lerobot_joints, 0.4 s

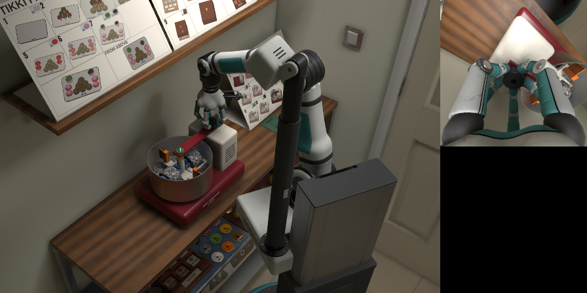R joints -21 9 109 0 62 -81, 501 172 1104, 0 -1 -100, -21 98 -1, 32, tips 0 -25 146, 23 -8 146, 15 20 145, -14 18 146, -23 -8 146. Torso joints 701. Base. Camera -832 675 2286, 68 -28 -68, -37 -93 0
{"j1.pos": -21.3, "j2.pos": 9.2, "j3.pos": 108.6, "j4.pos": -0.3, "j5.pos": 62.3, "j6.pos": -80.6, "grip.pos": 20, "thumb_x.pos": 0.0, "thumb_y.pos": -24.7, "thumb_z.pos": 145.9, "index_x.pos": 23.2, "index_y.pos": -7.7, "index_z.pos": 145.8, "middle_x.pos": 14.8, "middle_y.pos": 20.1, "middle_z.pos": 145.4, "ring_x.pos": -13.6, "ring_y.pos": 18.4, "ring_z.pos": 145.9, "little_x.pos": -23.3, "little_y.pos": -8.0, "little_z.pos": 145.9, "t1.pos": 701.4, "forward.pos": 0.0, "left.pos": 0.0, "turn_left.pos": 0.0}

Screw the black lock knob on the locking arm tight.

{"j1.pos": -21.4, "j2.pos": 9.2, "j3.pos": 108.5, "j4.pos": -0.3, "j5.pos": 62.7, "j6.pos": -32.8, "grip.pos": 11, "thumb_x.pos": 0.0, "thumb_y.pos": -11.7, "thumb_z.pos": 139.6, "index_x.pos": 5.0, "index_y.pos": -0.9, "index_z.pos": 135.9, "middle_x.pos": 4.1, "middle_y.pos": 5.8, "middle_z.pos": 136.4, "ring_x.pos": -1.6, "ring_y.pos": 2.4, "ring_z.pos": 135.9, "little_x.pos": -5.2, "little_y.pos": -2.1, "little_z.pos": 136.5, "t1.pos": 701.6, "forward.pos": -0.1, "left.pos": 0.0, "turn_left.pos": 0.0}
